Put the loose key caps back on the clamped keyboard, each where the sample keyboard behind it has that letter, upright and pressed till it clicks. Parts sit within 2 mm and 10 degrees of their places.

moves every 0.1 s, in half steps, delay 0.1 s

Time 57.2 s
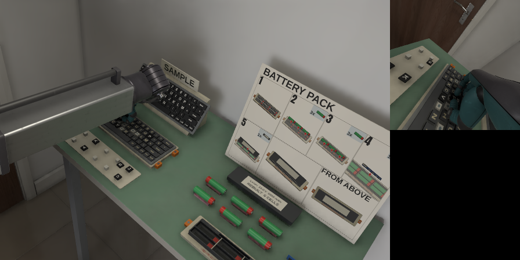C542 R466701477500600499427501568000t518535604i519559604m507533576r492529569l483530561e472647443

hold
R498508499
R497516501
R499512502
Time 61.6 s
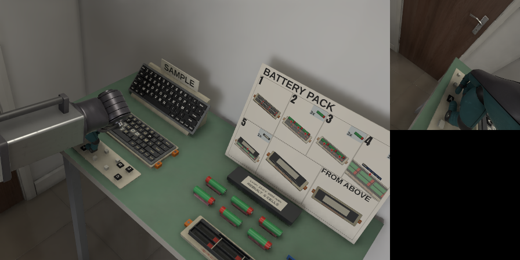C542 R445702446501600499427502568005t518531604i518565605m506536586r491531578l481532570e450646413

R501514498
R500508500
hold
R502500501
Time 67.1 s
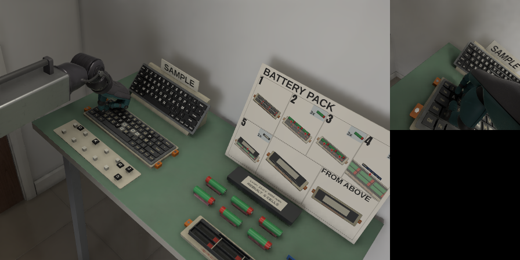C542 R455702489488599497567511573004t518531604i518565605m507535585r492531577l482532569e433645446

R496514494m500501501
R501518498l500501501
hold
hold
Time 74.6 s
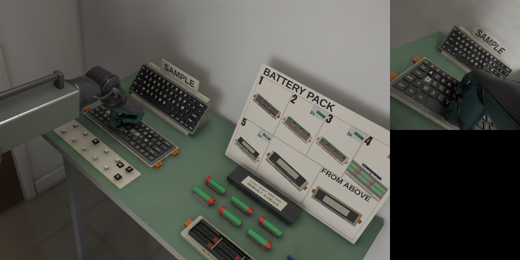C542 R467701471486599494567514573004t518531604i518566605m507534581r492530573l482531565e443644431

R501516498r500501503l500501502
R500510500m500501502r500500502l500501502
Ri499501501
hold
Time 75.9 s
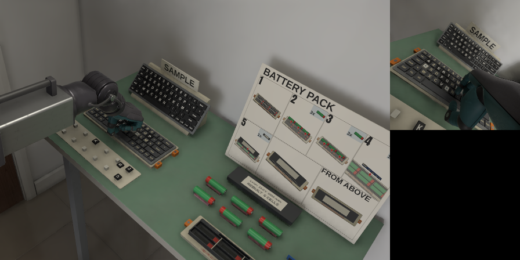C542 R468698458489599494566512574005t518531604i518565605m506536586r491531578l481532570e442641419

R514512418503496491500
R513516420503496491500m500500501
R510516436503496492500
R508514452502496494500
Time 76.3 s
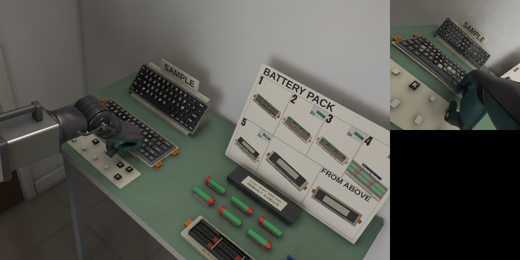C542 R471699440496600498564504577005t518531604i518565605m506536586r491531578l481533570e441644400

R507508475
R503502492
hold
hold
R499514504
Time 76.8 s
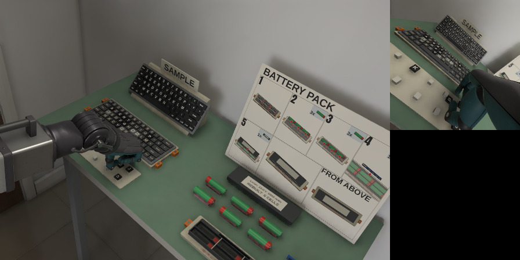C542 R472701433499600499563501578004t518531604i518565605m506536587r491531578l481533570e440646393

R496526505
R499524504
R502516501
R502508501
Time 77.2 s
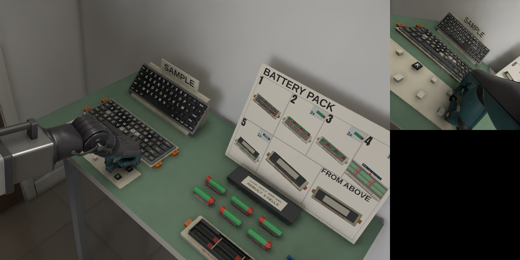C542 R471705434499600499563502578004t518531604i518565605m506536587r491531578l481533570e440649394

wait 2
Rt499503500i500497500
Rt500505500i501496500
Ri501496500
Ri501495499
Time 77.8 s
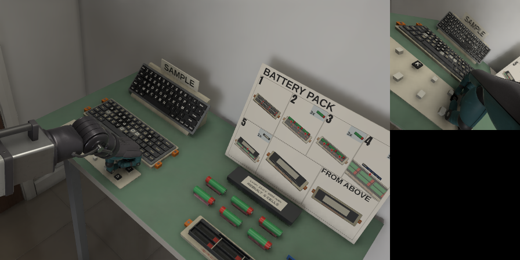C542 R472706434499600499563501578001t518533604i518562604m506536587r491531578l481533570e440650394

Rt500498499i500499500
Rt500501498i500497498m500499497r500499497l501499498
R501498498i500498499m500498496r500499496l502499496
R501492498t500504499i500497499m500498496r500499496
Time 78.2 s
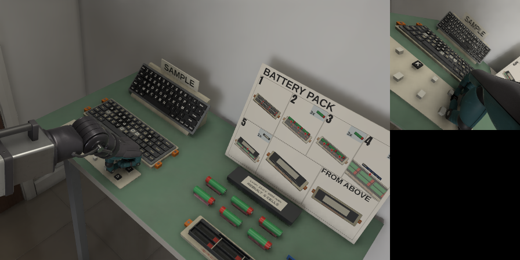C542 R471706434499600499563502578000t518534604i519559604m506536586r491531578l482532570e440650394

R502484501m500498496r500499496l501499496
R502472501t500503498i501496498m500498496r500499496l501499496
R500472506500508500500t500504498m500499496r500499496
R499484515500522500500m500499496r500499496l501500498
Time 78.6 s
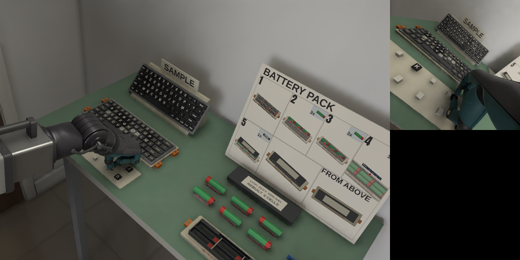C542 R471702434499600499563502578000t518535604i519559604m506533581r492530573l483531564e440647394

R499492527500538500500
R498494537502550501500m500500497r500500497l501501499
R496496543502558501500
R495496545502560501500
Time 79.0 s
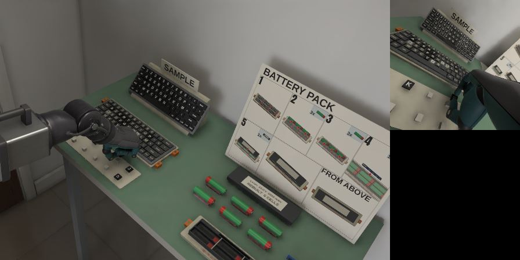C542 R471700439498600500581502559000t518535605i519559604m506533577r492529570l483531562e435645402

R495496545502560501500
R495496545502560501500
R495498545503560499500
R493500544503560499500
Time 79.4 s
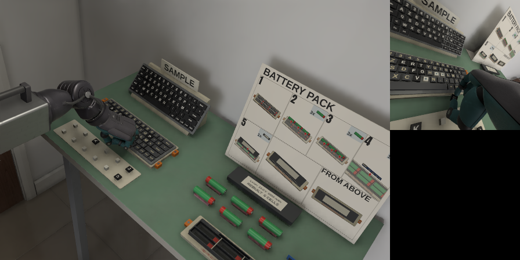C542 R469699449498600503599502516000t518535605i519559604m507533576r492529569l483531561e430644419

R493502544503560499500
R495504545502560501500
R495506545502560501500
R495508545501560498500
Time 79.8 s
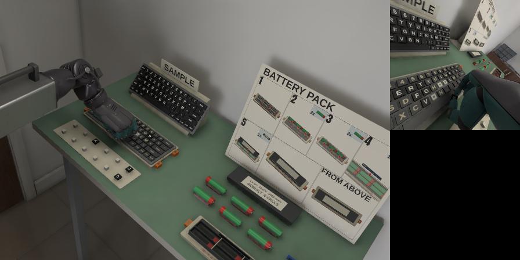C542 R468699459501600505596501471000t518535605i519559604m507533576r492529569l483531561e428645439

R495506539501554498500
R498504531500542500500
R499504521500528500500
hold
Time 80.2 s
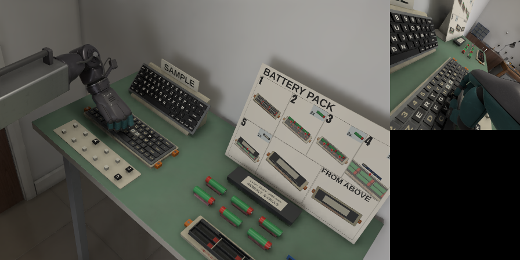C542 R466700467505600505576500436000t518535605i519559604m507533576r492529569l483531561e430647457

hold
hold
hold
R502508501501500503500
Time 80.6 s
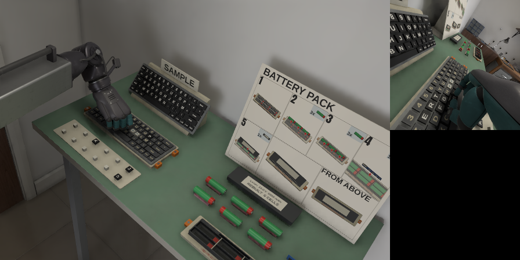C542 R466701468505600505573500432000t518535605i519559604m507533576r492529569l483531561e430647460

R502514501
R503512499
R503504499
hold
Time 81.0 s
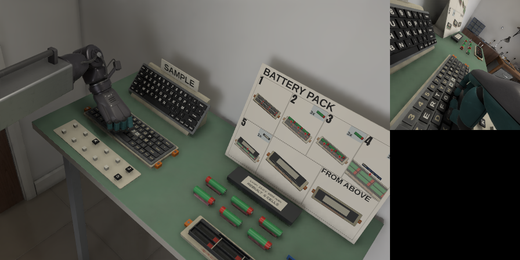C542 R466703469504600506573501432000t518535604i519559604m507533576r492529569l483531561e431649460

hold
Rt500502499i500498499
Rt501500500i500499500r500500499
Rt500499500i500501500r500500499
Rr499500500
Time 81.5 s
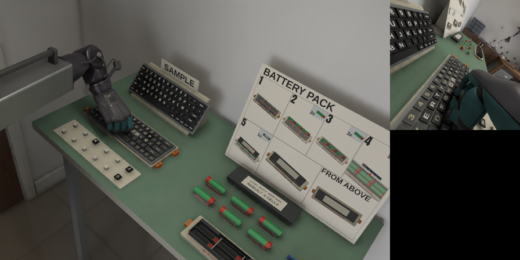C542 R466703469504600506573501432000t518535605i519559604m507533576r492529569l483531561e431649460

Rt500498500i500503500m500500502r500500501l500500502
Rt500497500i500504501m500501503r500500502
Rt500496501i499504501l500500502
Rt500497500
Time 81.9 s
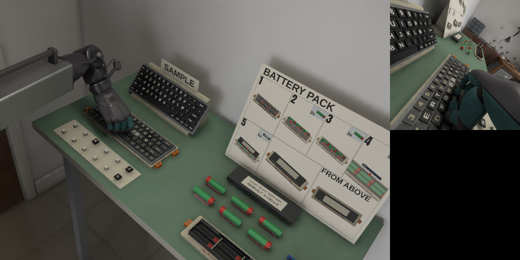C542 R466703469504600506573501432000t518533604i519562604m507533577r492529571l483531562e431649460

Rt500499500i499503501
hold
R502498501503498503500i500503501
R499492502511498512500
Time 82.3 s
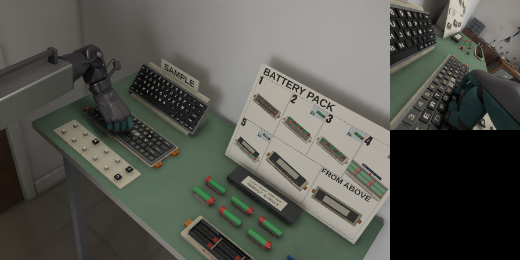C542 R466703469504600506573501432004t518530605i518564605m507534579r492529572l483531563e431648460

R496490505516500516500
R491490507514500514500i500499500m500501503r500501502l500500502
R491500507509500510500m500501505r500501503
R497514503504500506500m500502506l500500502
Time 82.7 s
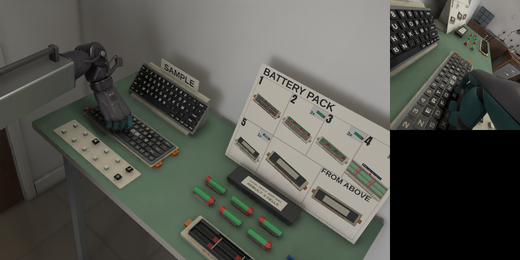C542 R464701470494599515573515433005t518530605i518566606m507534580r492530573l483531564e433644457

R502516501m500501503r499501503l500500502
R500510500i499500500m500501503r499501503l500501505
Ri499501501
R499508502
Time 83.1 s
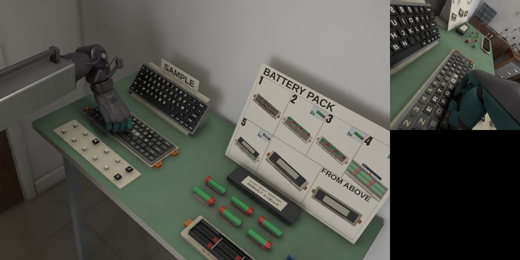C542 R464702471493598516572516433004t518531605i518563603m507536585r491531577l482531568e433645456

Ri499502502
R499498502
R499480502i499503503
R493472491498500499500
R480476472492500497500i499500500l500501502
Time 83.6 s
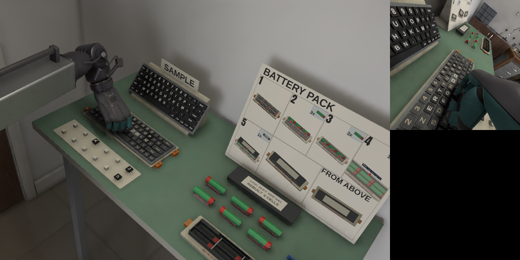C542 R464701471493598516573517433005t518531605i518565605m507536586r491531578l482532569e433644456

R463488453487500495500i500499499
R450500436483500494500
R448508435483500494500
R455514446485500495500l500500501
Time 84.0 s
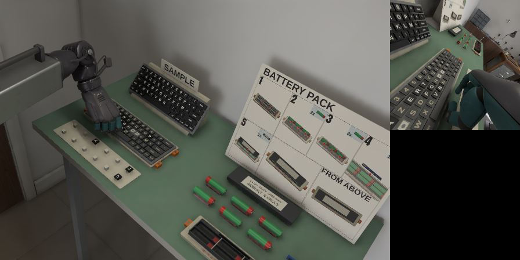C542 R456698461496600508573508432005t518531605i518565605m507536586r491532578l482532570e425642451

R474516465491500497500
R490508486
hold
hold
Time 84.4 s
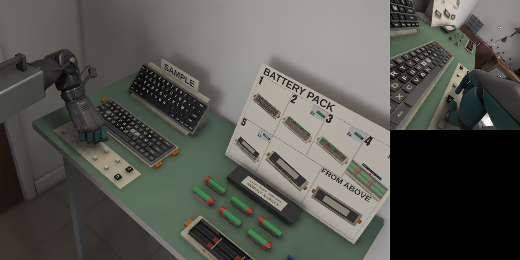C542 R449700453499600501573501432005t518531605i518565605m507536586r491532578l482532570e417646445

hold
R504510501
R506518502
R506518502
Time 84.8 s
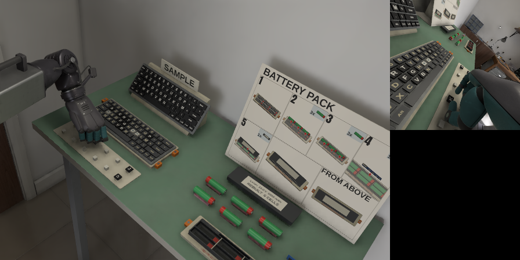C542 R450701453499600501573501432005t518531605i518565605m507536586r491532578l482532570e417646446

R504514499
R503508499
hold
hold
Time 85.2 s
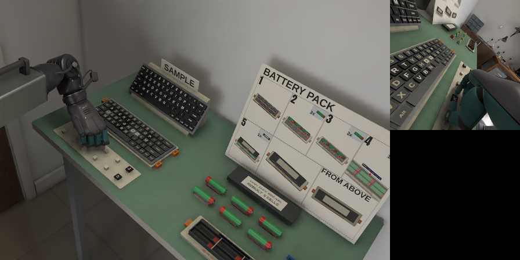C542 R450704453499600501573501432005t518531605i518565605m507536586r491531578l482532570e418649446

Rt499502500i500498500
Rt500505499i501495499
hold
Ri501495499
Rt500502500i501495499
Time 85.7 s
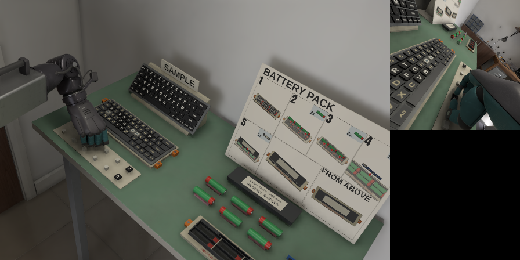C542 R450704453499600501573501432000t518535604i519560604m507536586r491532578l482532570e418649446

Rt500498499i500499499
Rt500501498i500498498m500499497r500499496l501500497
R500500500m500498496l502499496
R500496500t500503499i500497499m500498496r500499496
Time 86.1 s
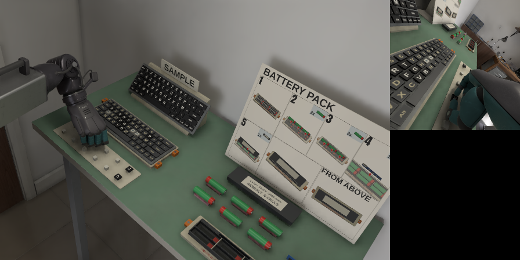C542 R450704453499600501573501432000t518534603i519559603m507535585r491531576l482532568e418649446

R502484501m500498496r500499496l501499496
R506476500m500498496r500499496
R521480505i501496498m500499496r500499496l501500497
R542488515501500498500r500499496l501500498
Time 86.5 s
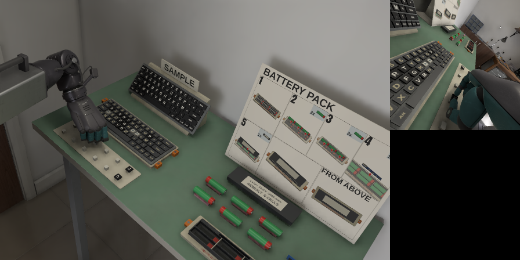C542 R451701453499600501573501432000t518535604i519559604m507533580r491530572l483531563e418646446

R562492524503500497500
R579492530504500495500m500500498r500500497
R584498532504500495500
R583506529504500495500
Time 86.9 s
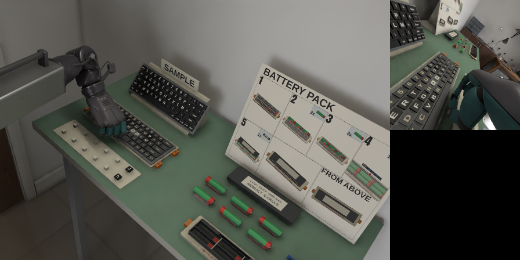C542 R465699459501600503573501432000t518535604i519559604m507533577r492529570l483531561e428645451

R568510524504500495500
R551510518
R526506509
R510502501503500499500
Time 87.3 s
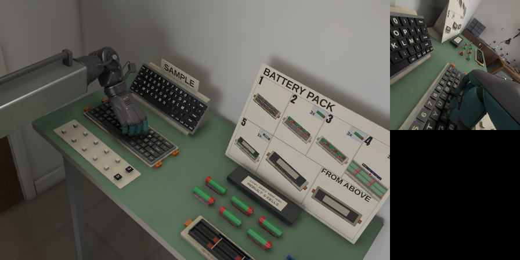C542 R478701464503600504573501432000t518535604i519559604m507533576r492529570l483531561e441647456

hold
R501500498
hold
hold
R500508500
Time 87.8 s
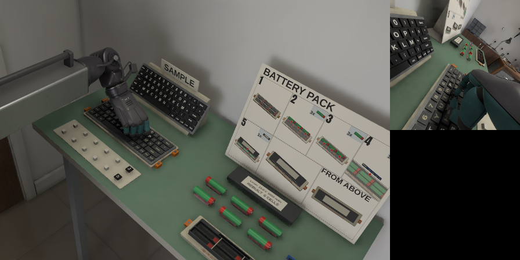C542 R478701464504600505573501432000t518535604i519559604m507533576r492529570l483531561e441647456

R500514500
R502510501
hold
hold
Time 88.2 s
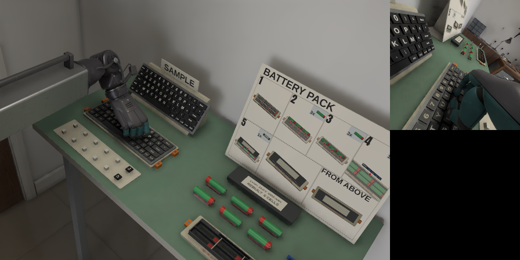C542 R478703464504600505573501432000t518535604i519559604m507533576r492529570l483531561e441649456

hold
Rt499501500i500498499
Rt499500500i500501500r500500501
Rt500499500r500500501
Rr500500499
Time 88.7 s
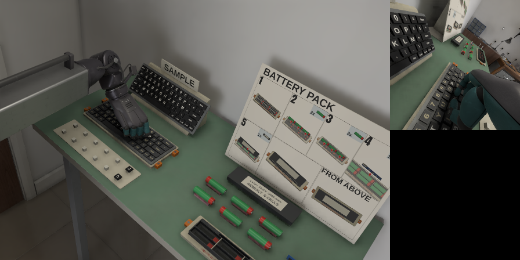C542 R478703465504600505573501432000t518535604i519559604m507533576r492529570l483531561e441649456

Rt500497500i499503501m500501503r500501502l500500502
Rt500496501i499504501m500502507r500501503l499501506
Rt500497500m500501503
Ri499504501m500501503r500501503l500501505
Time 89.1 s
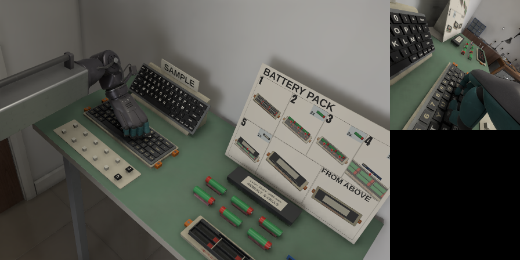C542 R478703465504600505573501432000t518532604i519561605m507534579r492530572l483531564e441649456

Rm499501503r500501503
hold
R500498500503500503500i500502500m500501502
R499492502511498512500i500502500
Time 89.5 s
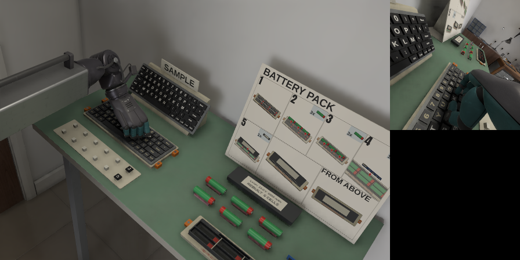C542 R478703465504600506573501432004t518531604i518564605m506535584r492531576l482531568e441648457

R496490505516498516500i500501500m500500501
R491492507514500514500i500499500m500500502l500501501
R491500507509500510500m500501502r499500501l500501502
R496512505
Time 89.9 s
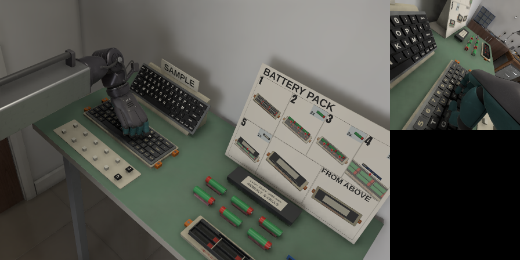C542 R476701466494599515573515433005t518531604i518565605m506535585r492531577l482532569e444644453

R500516500r500500501
hold
R500508500
hold
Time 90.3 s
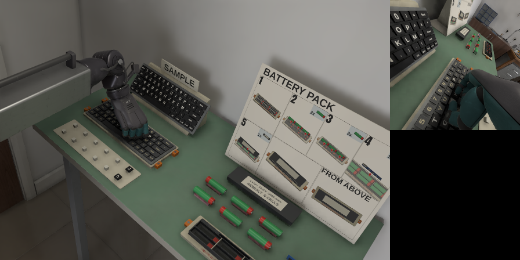C542 R476703466493598516573516433004t518531604i519563603m507536586r492531578l482532570e444645453

Ri499502502
R499496502i499502503
R499480502i499503503
R501474490i499502502
R502480471496500501500i500500499
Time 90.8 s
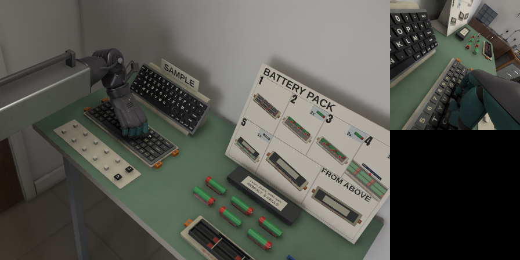C542 R476701467493598516573516433005t518531604i518565606m507536586r492531578l482532570e444644453

R503488450494500498500
R503492431492500497500i500499499
R503494418491500497500
R504498417489500496500
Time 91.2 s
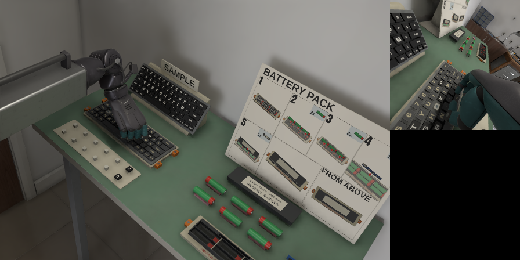C542 R476698456494599512573513433005t518531604i518565605m507536586r492531578l482532570e443641445

R503506418489500496500
R502512420489500496500
R502514427489500496500
R503512444491500497500
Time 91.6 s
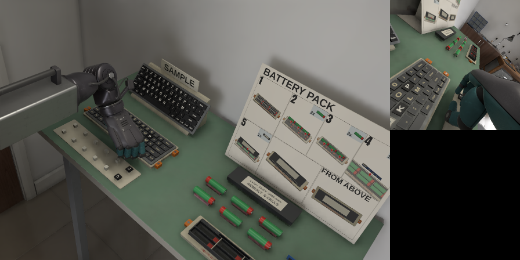C542 R477698438497600505573505432005t518531604i518565605m507536586r492531578l482532570e441643431

R502508465
R502504484
hold
hold
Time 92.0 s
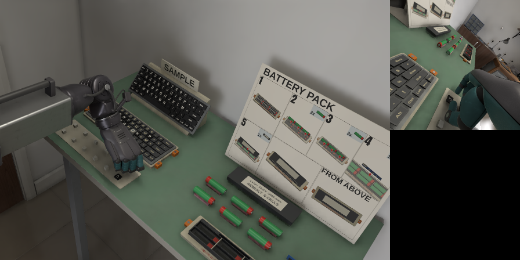C542 R477700429499600501574502432005t518531604i518565605m507536586r492531578l482532570e440646425

hold
R503510503
R505520504
R506520502
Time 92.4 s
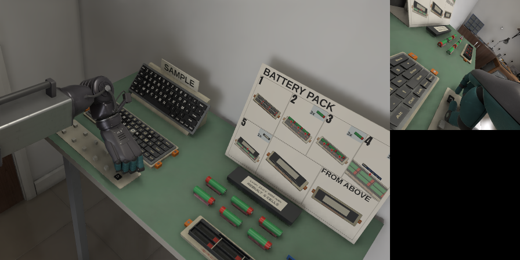C542 R477702429499600501574501432005t518531604i518565605m507536586r492531578l482532570e440646425

R502514501
hold
R502502501
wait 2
Rt499502500i500498500
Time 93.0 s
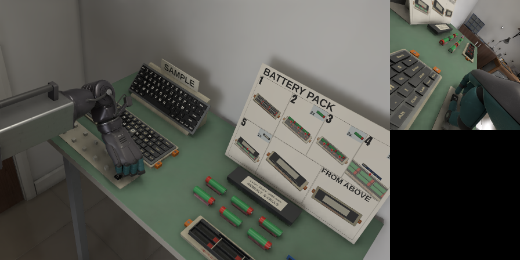C542 R478704430499600501573501432005t518531604i518565605m507536586r492531578l482532570e441649426

Rt500505500i501495499
hold
Ri501495499
Rt500500499i500499500
Ri500498499m500499499r500499498l501500500
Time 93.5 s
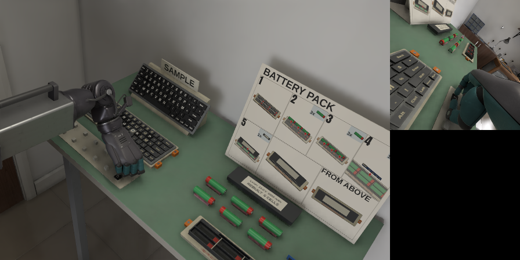C542 R478704430499600501573501432000t518535604i519560604m507536586r492531578l482532570e441649426

Rt500501498m500498496r500499496l501499496
R500498500t500503498i500496498
R500494500t500503499m500498496r500499496l501499496
R502486501m500498496r500499496l501499496
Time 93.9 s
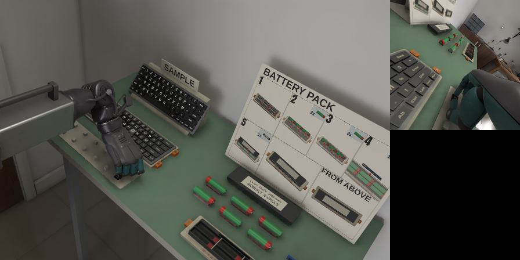C542 R477704430499600501573501432000t518534603i519559604m507535583r492531575l482531567e441649426

R501478503i501496498m500498496r500499496
R500482519501500498500m500499496r500499496l501500497
R499488540r500499496
R498492561501500498500
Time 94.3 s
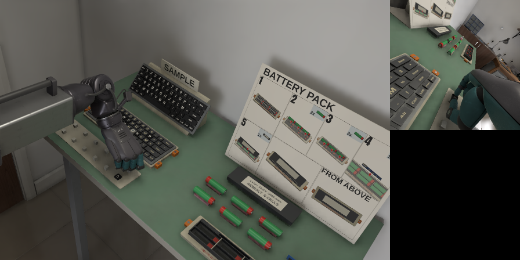C542 R477700431499600501574501432000t518535604i519559604m507533579r492529571l483530563e440646427

R497492575503500497500m500500498r500500497
R496494583503500497500
R497500582503500497500
R496506583505500498500
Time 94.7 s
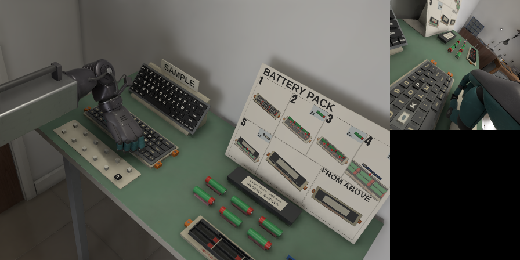C542 R476699447501600502573500432000t518535604i519559604m507533576r492529569l483531561e439645441

R496508579505500498500
R496508564503500497500
R498506548
R500504525
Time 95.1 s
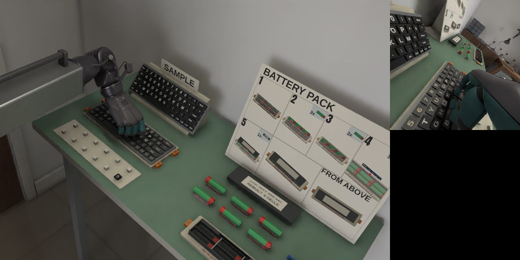C542 R475700464504600504573500432000t518535604i519559604m507533576r492529569l483531561e438646456

hold
hold
hold
hold
